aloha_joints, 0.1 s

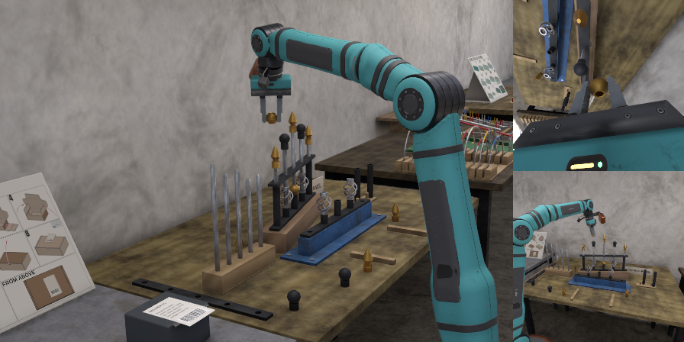R joints 10 8 74 -8 88 38, 754 -148 1122, 15 -16 -98, 75 66 0, 31. Base. Camera -493 1232 1410, 67 -70 -23, -73 -68 -3
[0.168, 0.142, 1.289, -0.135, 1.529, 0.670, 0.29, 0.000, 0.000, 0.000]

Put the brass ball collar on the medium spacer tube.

[0.260, 0.058, 1.391, -0.106, 1.485, 0.487, 0.00, 0.000, 0.000, 0.000]
